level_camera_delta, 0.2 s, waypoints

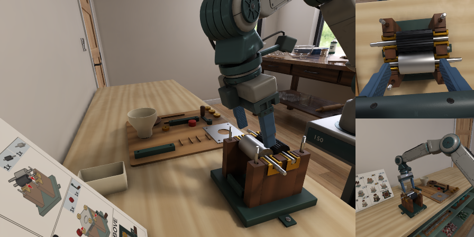R 146 183 351, 30 95 9, 28 0 -96, 76. Base. Camera 342, -2 39 92, 100 6 0

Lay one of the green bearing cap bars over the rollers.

R477475524498500505500 B500500500
